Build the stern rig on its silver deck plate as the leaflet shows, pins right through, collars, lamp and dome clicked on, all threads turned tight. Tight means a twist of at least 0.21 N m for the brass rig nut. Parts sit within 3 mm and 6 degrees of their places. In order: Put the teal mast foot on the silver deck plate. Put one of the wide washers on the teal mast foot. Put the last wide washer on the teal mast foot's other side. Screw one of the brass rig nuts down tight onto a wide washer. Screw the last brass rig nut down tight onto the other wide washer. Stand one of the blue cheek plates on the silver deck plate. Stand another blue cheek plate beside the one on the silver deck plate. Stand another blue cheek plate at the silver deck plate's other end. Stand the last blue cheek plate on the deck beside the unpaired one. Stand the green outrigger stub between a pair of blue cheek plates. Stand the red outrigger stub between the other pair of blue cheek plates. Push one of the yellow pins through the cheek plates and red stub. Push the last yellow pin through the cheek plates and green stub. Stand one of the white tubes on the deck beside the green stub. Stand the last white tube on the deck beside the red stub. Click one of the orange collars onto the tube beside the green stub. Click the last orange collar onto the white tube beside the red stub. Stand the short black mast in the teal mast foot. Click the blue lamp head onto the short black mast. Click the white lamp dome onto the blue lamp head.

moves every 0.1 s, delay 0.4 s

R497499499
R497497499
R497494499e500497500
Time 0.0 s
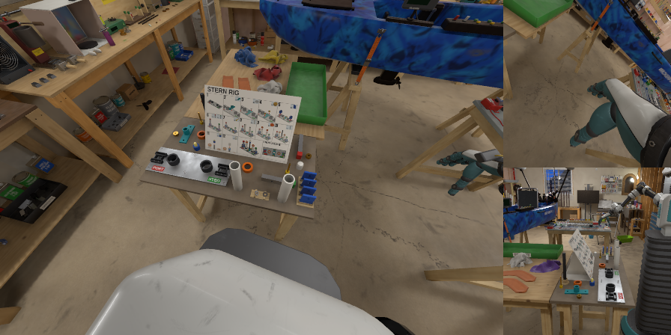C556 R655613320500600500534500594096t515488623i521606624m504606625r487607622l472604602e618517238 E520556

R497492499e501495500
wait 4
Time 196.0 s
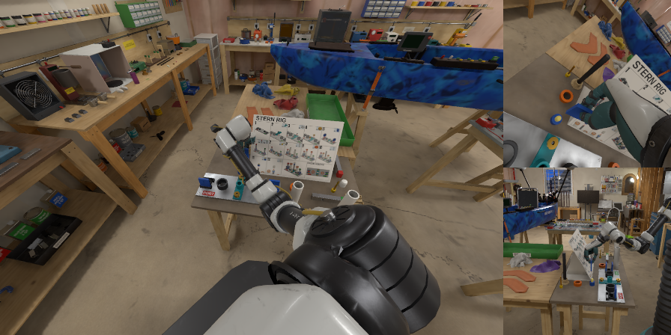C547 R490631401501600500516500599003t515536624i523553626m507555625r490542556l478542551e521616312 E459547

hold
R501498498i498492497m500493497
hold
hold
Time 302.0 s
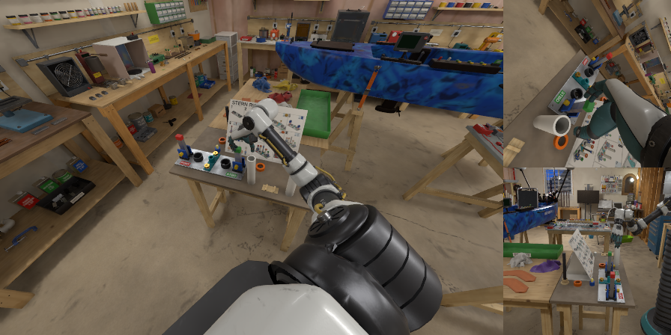C547 R491618389509599515404505527062t515506625i524584625m506582625r490540565l479539559e555603322 E459547

Rt500501500i500501500m500501500
Rr500500501
hold
R500499499i500501500
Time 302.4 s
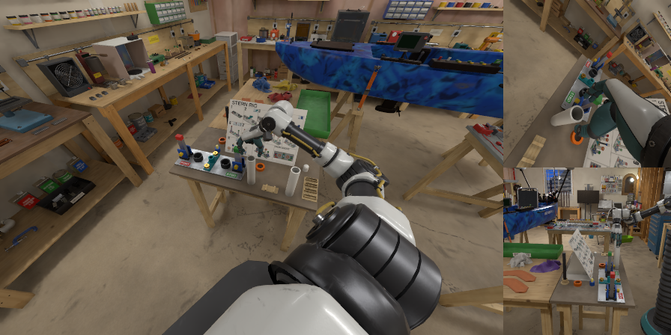C547 R498619384500600501405500530058t515510625i524582625m506582625r490540566l479539559e575588321 E459547

hold
hold
hold
hold
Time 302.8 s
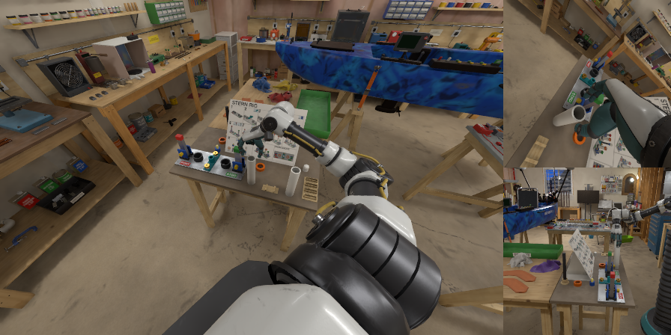C547 R499620384500600500405500530057t515511625i524583625m506583625r490541566l478539560e576588321 E459547

hold
hold
R498499499
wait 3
R499507500
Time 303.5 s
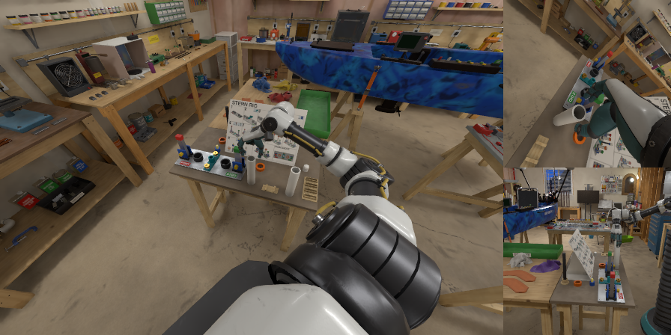C547 R499620384500600500405500530058t515511625i524583625m506583625r490541566l478539560e576587321 E459547

R499516500
R499520499
R500517499
R499514499
R499510499
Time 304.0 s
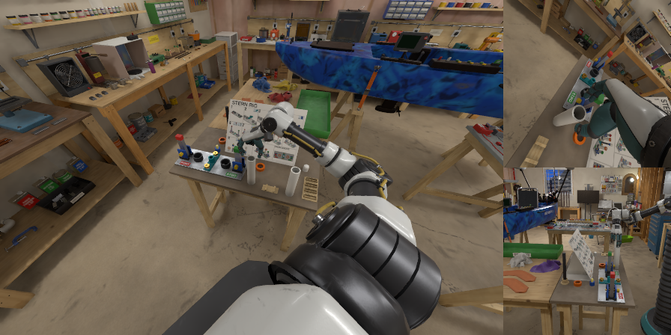C547 R499621384500600500405500530058t515511625i524583625m506583625r490541566l478539560e575589320 E459547

R499506499
hold
hold
Rt500505500i500495500m500495500
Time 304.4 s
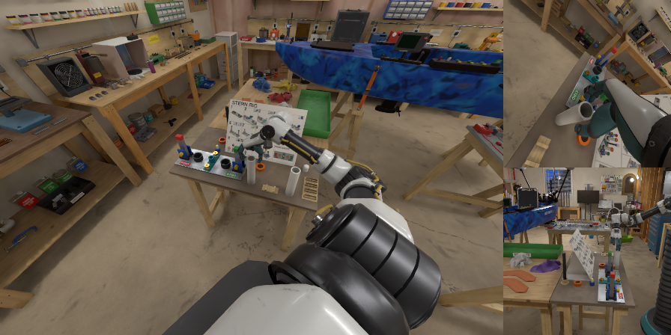C547 R499629384500600500405500530058t515511625i524583625m506583625r490541566l478539560e573594318 E459547

hold
Ri500495500m500495500
Rt500504500i500495500m500495500
Rt500504500i500495500m500495500
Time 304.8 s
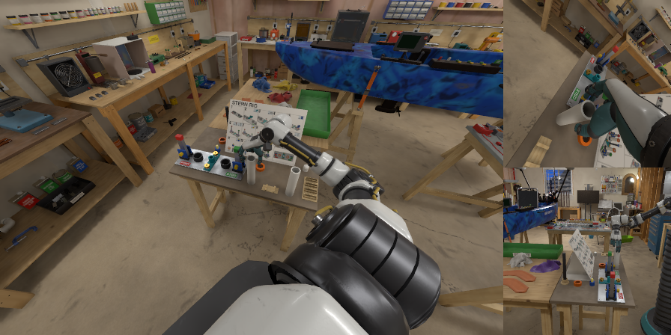C547 R499631384500600500405500530058t515511625i524583625m506583625r490541566l478539560e573595318 E459547

Rt500504500i500495500m500495500
Rt500504500i500495500m500495500
Rt500505500i500495500m500495500
Rt500505500i500495500m500495500
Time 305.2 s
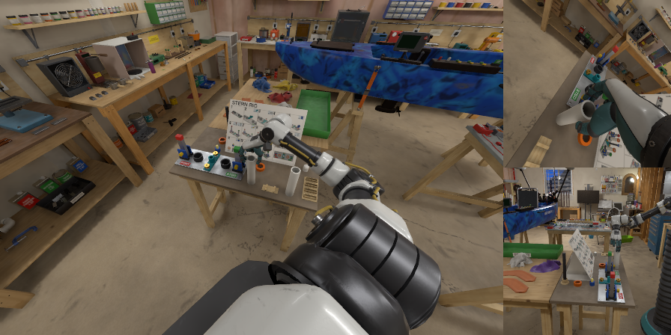C547 R499631384500600500405500530047t515516625i524577626m506577625r490541566l478539560e573595318 E459547

Rt500500499i500494500m500499500
Rt500505499i500498499m500498499l501500499
Rt501514497i499495498m500495498r500500497l501500498
Rt501520496i499494498m500493497l501500497
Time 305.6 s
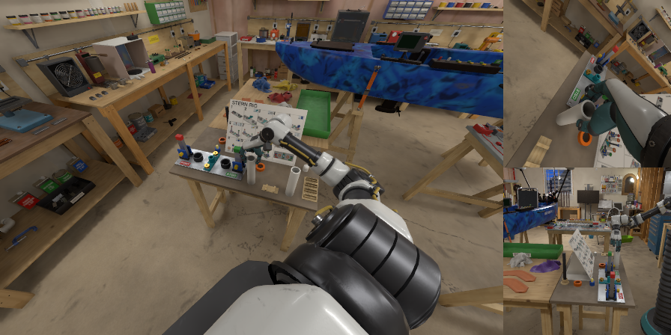C547 R499631384500600500405500530036t515520625i524571626m506571625r490541566l478539560e573595318 E459547

Rt501515497i499494499m500494498r500500497
Rm500493498r500500497l501500497
Rr500500497
Rr500500497l500500498
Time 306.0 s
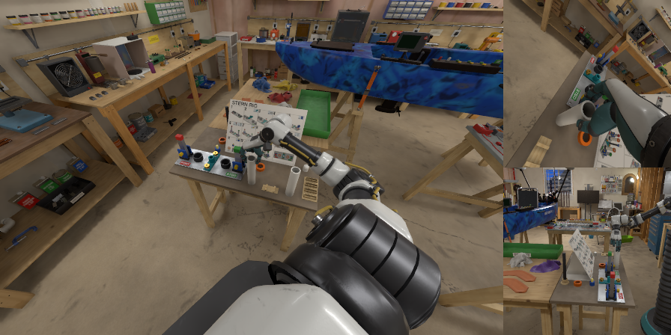C547 R499631384500600500405500530034t515520624i524569625m506570625r490541566l479539559e573595318 E459547

Rr500500497l500500498
hold
Rr500501497l500501498
R499493499
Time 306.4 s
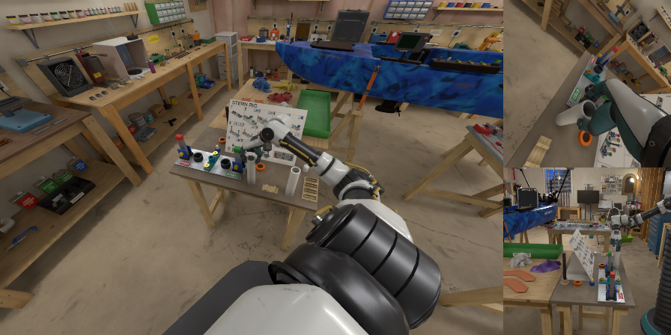C547 R499631384500600500405500530033t515522624i524570625m507570625r490540562l480539556e573595318 E459547

R497484499500499499500
R491473499502497499500r499501498l500501499
R482466498503495500500
R471461500505493501500
R461459505506492502500t502515497i499492498m499492497r500501499l500501499
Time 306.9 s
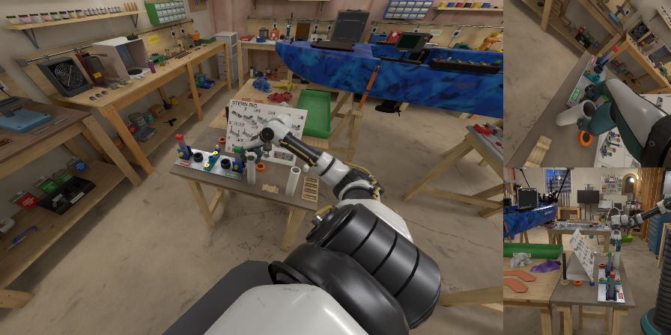C547 R499630384500600500405500530033t515522624i524570625m507570625r491541558l479540553e573595318 E459547

R453462516505494503500t502517496i499491498m499491497
R449472528502498504500t502519496i499490498m499490497
R451487537499501503500r500501500
R457501541496504501500m500491497
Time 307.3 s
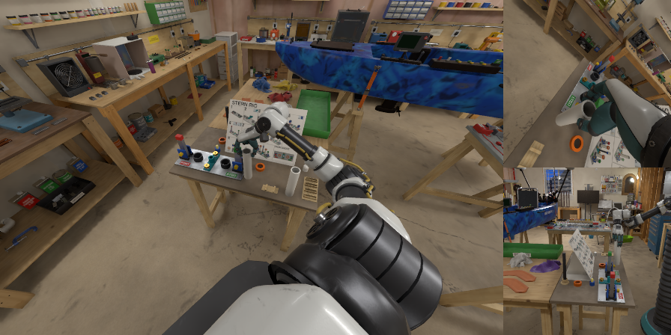C547 R492618384500600504403499524033t515522624i524570625m507570625r490542556l478541552e566596322 E459547

R467512539495506499500
R479518533496507497500
R490520525498506496500
R498519517499505497500
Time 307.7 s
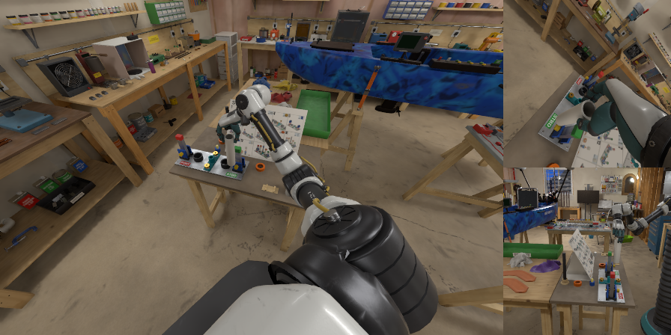C547 R474607394495600507402493520032t515522624i524569626m506569625r490543556l478542551e533601329 E459547

R502514509500504498500
R503507504
hold
hold
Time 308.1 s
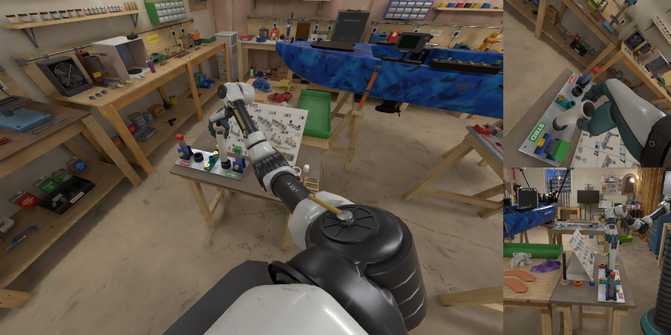C547 R464614408498600500404498527032t515522624i524569626m506569625r490543556l478542551e513591332 E459547

R500498498
hold
hold
hold
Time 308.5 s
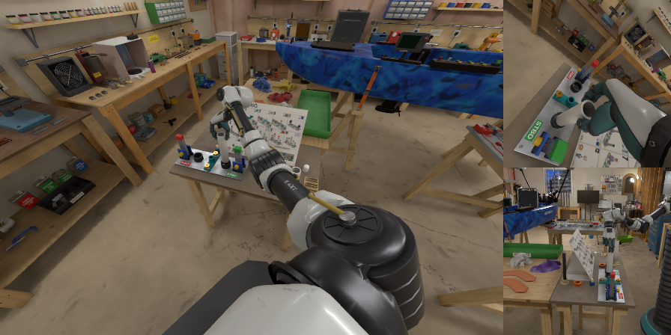C547 R464618411500600500405500531032t515522624i524569626m506569625r490543556l478542551e511590333 E459547

hold
R501497497
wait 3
R500502498
R500506498499500501500
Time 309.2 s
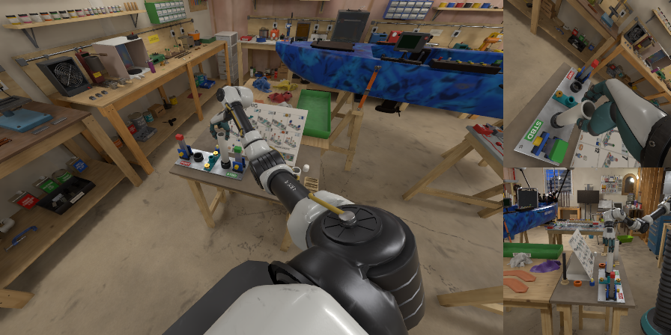C547 R464618410500600500405500531032t515522624i524569626m506569625r490543556l478542551e512590333 E459547

R500508497
R501507498
R501509498
R500512498
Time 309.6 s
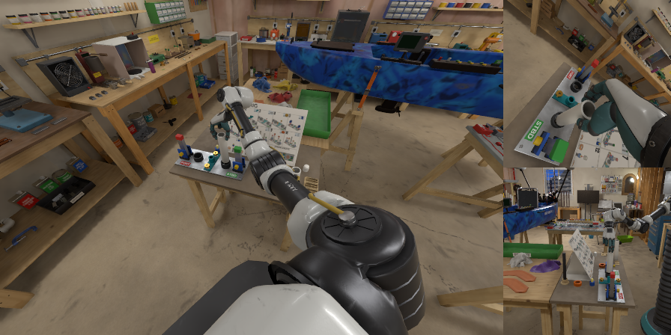C547 R464619410500600500405500531032t515522624i524569626m506569625r490543556l478542551e512591333 E459547

R500513498
R500512498
R500507498
hold
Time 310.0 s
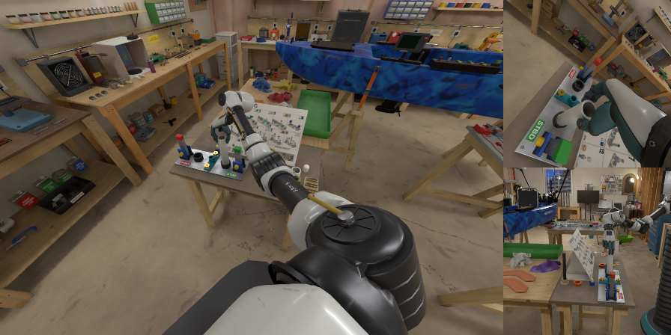C547 R464623410499600499405499531032t515522624i524569626m506569625r490543556l478542551e513592332 E459547

hold
hold
hold
Rt501510498i499495499m500496499
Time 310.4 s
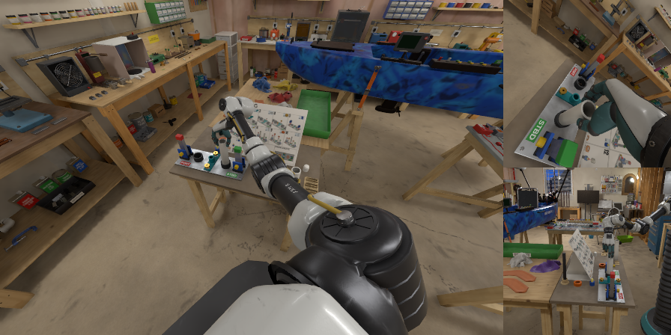C547 R464628410499600499405499531032t515522624i524569626m506569625r490543556l478542551e513593331 E459547

Rt499500500i500499500m500499500
Rt500498500i500502500m500502500
Rt500496500i500504500m500504500
Rt500493500i500511500m500509500r500499502l500499501
Ri500509500r500500504l501497503
Rt500497500i500505500r500499505l501498505
Rr500497505l500499503
R500493498t500501500r500497504l500500502
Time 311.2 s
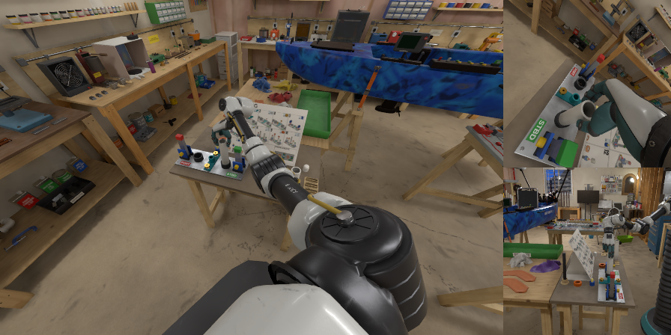C547 R464628410499600499405499531037t515519625i524571626m506571625r490543556l478542551e513593331 E459547

R500484499r500498503l500500502
R500476496r500500502
R501475490501500500500r500500502
R503478481501501500500l500500502
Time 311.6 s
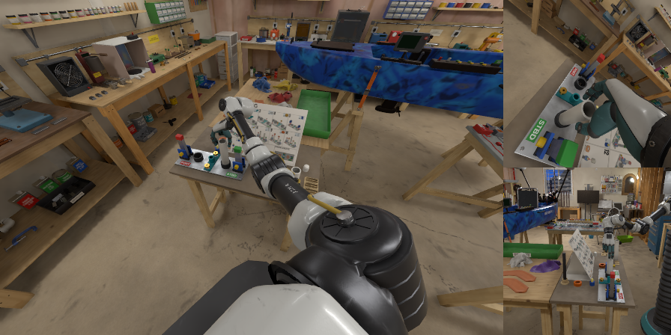C547 R464628410499600499405499531050t515514625i524579626m506579625r490542561l479539555e513593331 E459547

R505482470501502499500i499500500r500500502
R506486463500502499500
R507490461l501500501
R507492467499501500500
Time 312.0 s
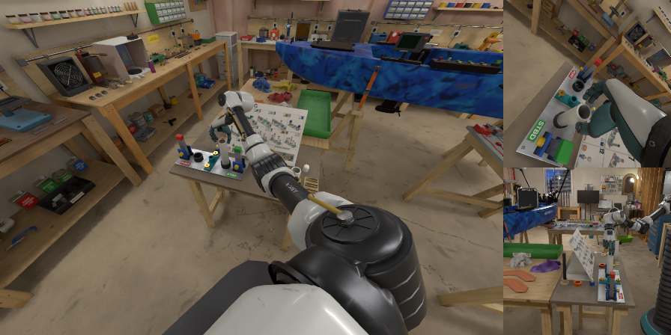C547 R464621409499600500405499531050t515514625i524579626m506579625r490540564l478539557e513593331 E459547

R506494476
R503495485
R501497493
hold
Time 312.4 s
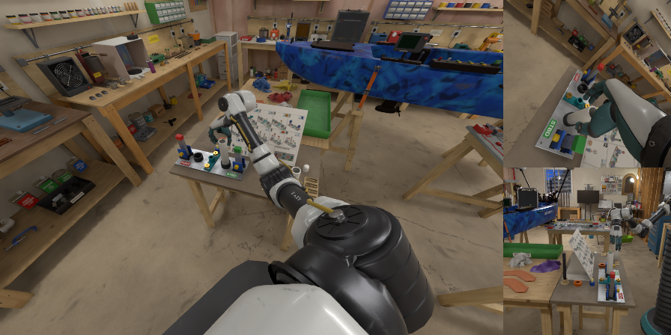C547 R467615396500600501406500533050t515514625i523579626m506579625r490540566l478539559e521603327 E459547

hold
hold
hold
B501501494
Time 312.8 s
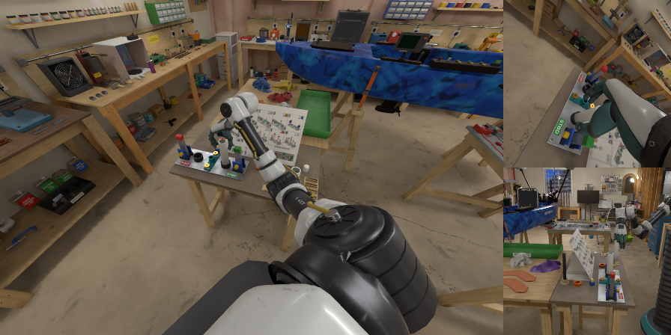C547 R468614390500600500406500534050t515514625i523579626m506579625r490540566l479539559e525606324 E459547

B502503483
B504506469
B506508457
B509510446
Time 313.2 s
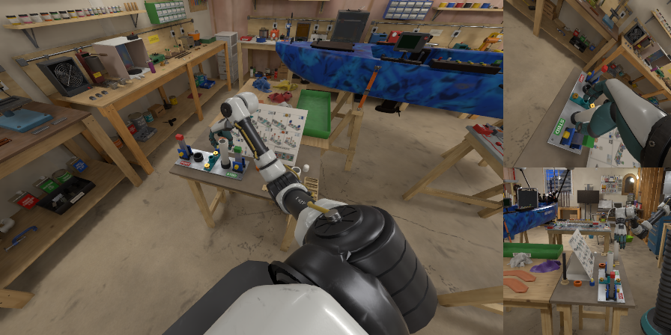C547 R468614390500600500406500534050t515514625i523579626m506579625r490540566l479539559e525606324 E459547

B510512437
B511513429
B512514424
B512514421
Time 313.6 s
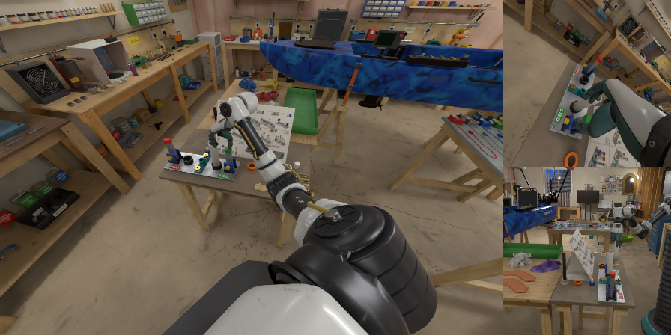C547 R468614390500600500406500534050t515514625i523579626m506579625r490540566l479539559e524606325 E459547

B512514421
B512514423
B512514427
B510513433
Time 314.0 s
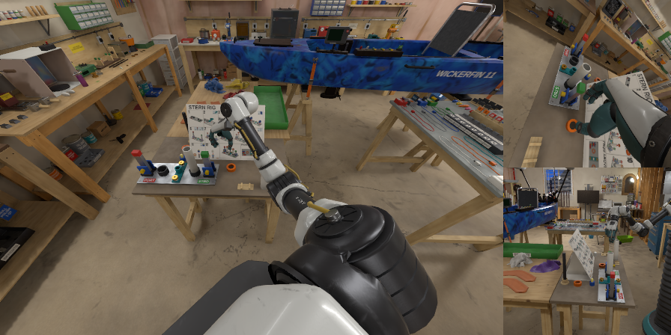C547 R468614390500600500406500534050t515514625i523579626m506579625r490540566l479539559e524606325 E459547

B509511439
B507509450
B506507460
B504505473
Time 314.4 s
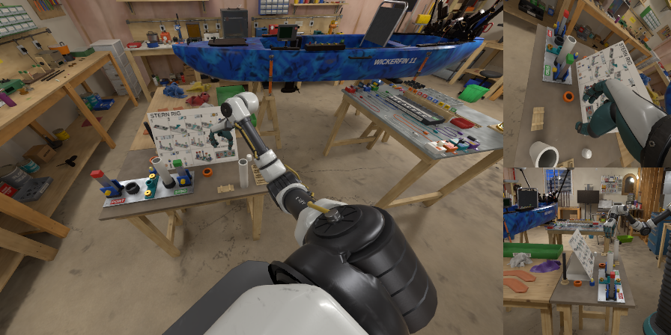C547 R468614390500600500406500534050t515514625i523579626m506579625r490540566l479539559e524606325 E459547

B502503486
hold
hold
hold
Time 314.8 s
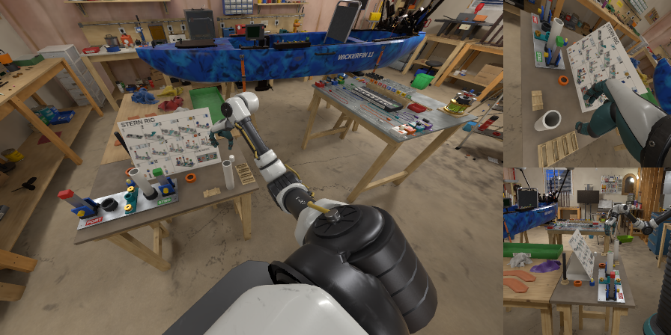C547 R469614390500600500406500534050t515514625i523579626m506579625r490540566l479539559e525606325 E459547

hold
R500502489500501500500t500496500i500504500m500504500
R501505478500502500500
R503508470501503500500
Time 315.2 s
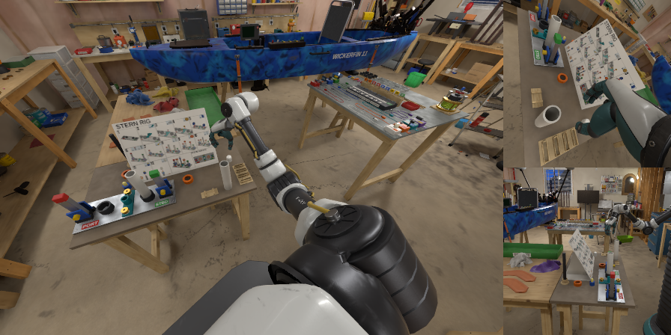C547 R468614390500600500406500534050t515514625i523579626m506579625r490540566l479539559e526606324 E459547

R503508469501504500500
R502509474500503500500
R501508482499502500500
R500505491
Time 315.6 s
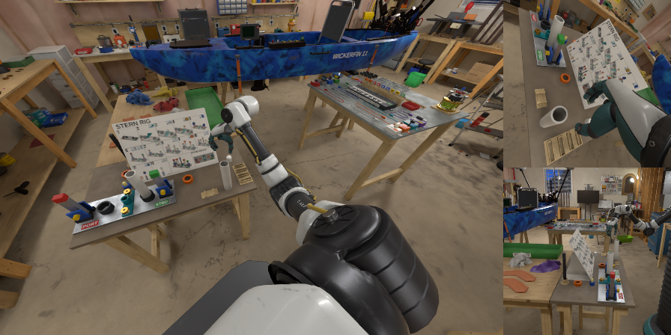C547 R469616384500600500406500535056t515511625i523582626m506582625r490540566l479539559e528608322 E459547

hold
hold
hold
hold
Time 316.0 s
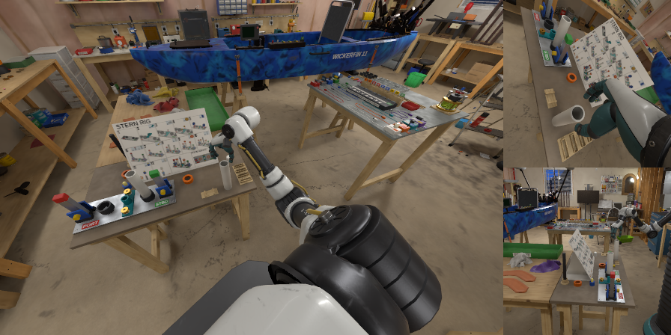C547 R470620376500600500408500539057t515511625i523583626m506583625r490540566l479539559e532614316 E459547

R500507499500501500500
R500516499
R500520499
R500517499
R500514499
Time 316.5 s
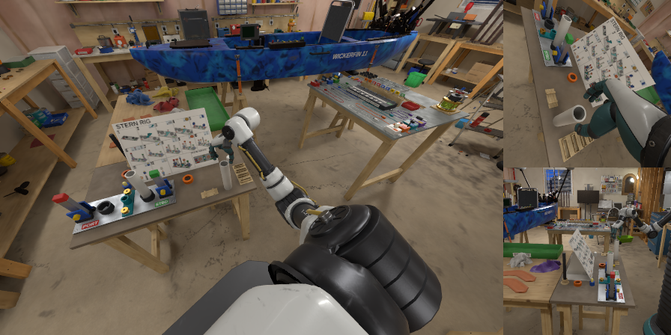C547 R470620376500600500408500539057t515511625i523583626m506583625r490540566l479539559e533615315 E459547

R500511499
R499506499
R499501498
hold
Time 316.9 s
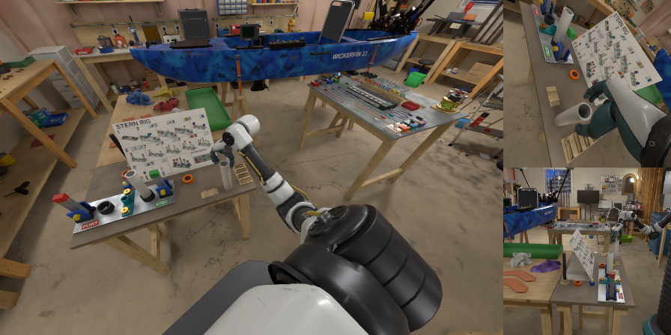C547 R470627376500600499408500540057t515511625i523583626m506583625r490540566l479539559e533617312 E459547

Rt500506500i500496500m500495500
R500498499
Ri500496500m500495500
Rt500504500i500495500m500495500
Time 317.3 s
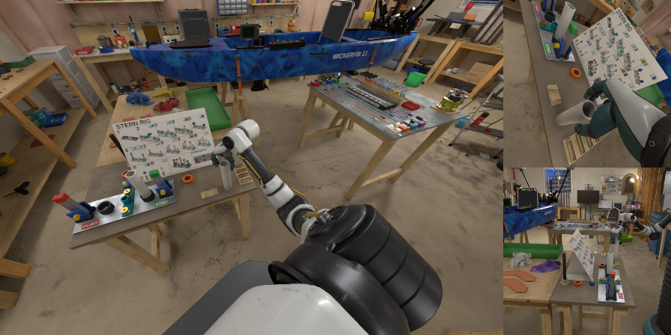C547 R470631376500600500408500540057t515511625i523583626m506583625r490540566l479539559e534618311 E459547

Rt500504500i500495500m500495500
Rt500504500i500494500m500495500
Rt500504500i500494500m500495500
Rt500504500i500494500m500495500
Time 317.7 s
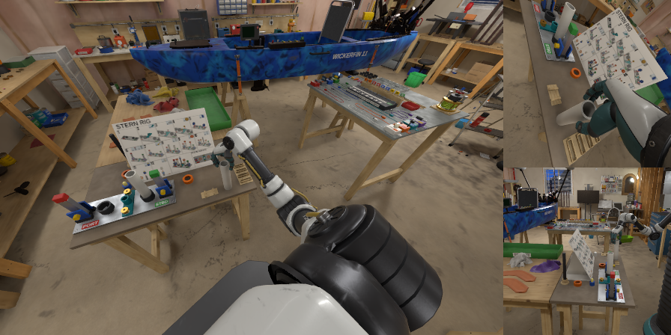C547 R470631376500600500408500540048t515516625i523579626m506578625r490540566l479539559e534618311 E459547

Rt500505500i500494500m500495500
Rt500500499i500499500m500495500
Rt500506499i500496499m500498499r500500499
Rt501514497i499493498m500496498r500500497l500500498
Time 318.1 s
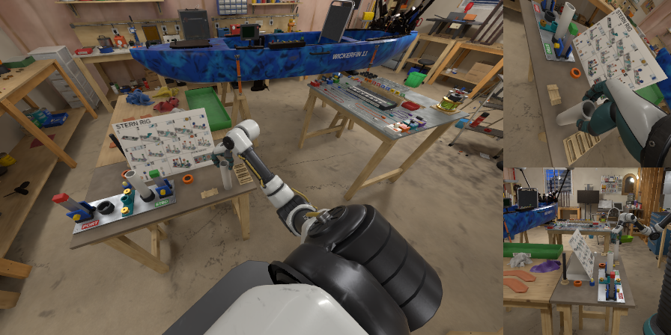C547 R470631376500600500408500540037t515520625i523572626m506572625r490540566l479539559e534618311 E459547

Rt502521495i499491497m500494497
Rt502521495i499490497m500492497r500500497l501500497
Rm500491497r500500497
Rr500500497l501501498
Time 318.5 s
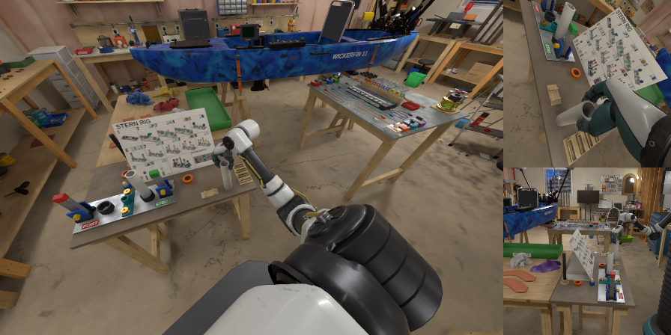C547 R470631376500600500408500540034t515520625i524569626m506569626r490540566l479539559e534618311 E459547

Rr500500497l500500498
Rr500500497l500500498
hold
Rr500501497l500501498
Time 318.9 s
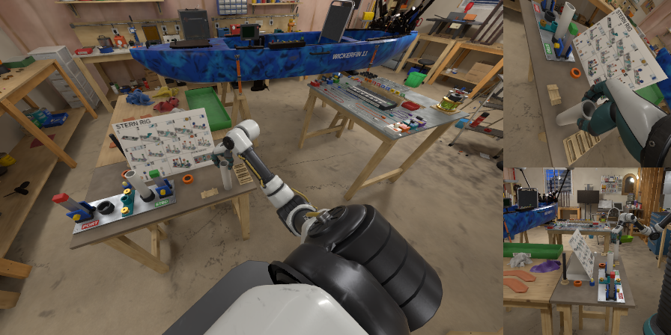C547 R470631376500600500408500540032t515522624i524569625m506569625r490540561l479540555e534618311 E459547

R499493499
R499486500
R496477503r499501499l500501499
R493471507501500499500
R488466511501501499500
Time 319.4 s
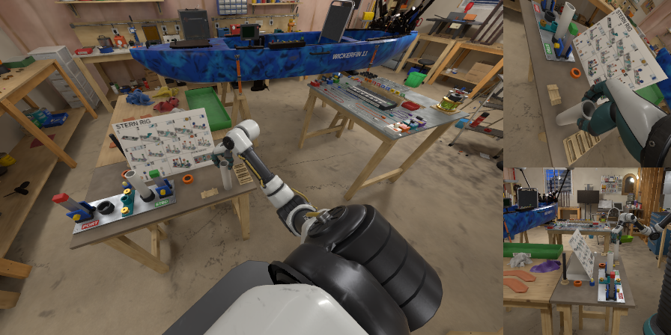C547 R470631376500600500408500540032t515522624i524569625m506569625r491540558l479540553e534618311 E459547

R485461516r500501499l500501499
R485461517500502499500
R486464515501502499500
R489472511r500502499
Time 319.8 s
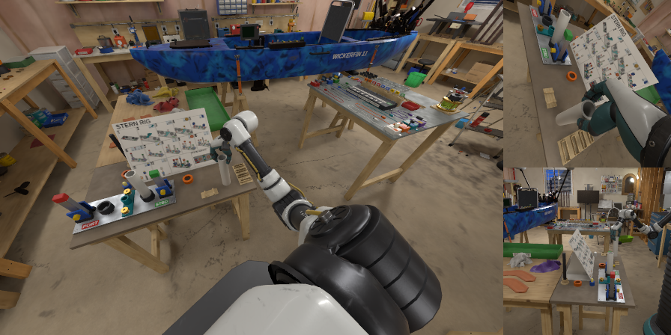C547 R468622378500600500408500540032t515522624i524569625m506569625r490541557l478541552e530616314 E459547

R493479507501501500500
R496486503
R498492500
R499497499
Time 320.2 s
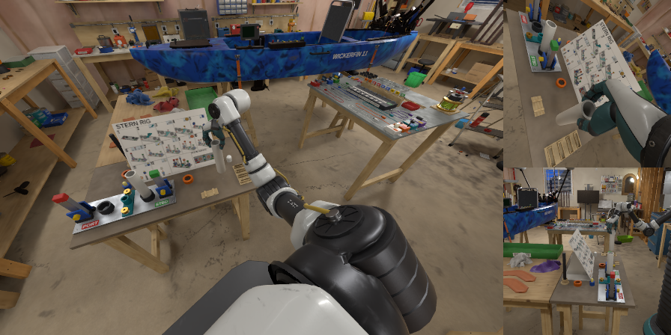C547 R462608385501600501409501542032t515522624i524569625m506569625r490542556l478542551e517608321 E459547

hold
hold
hold
hold
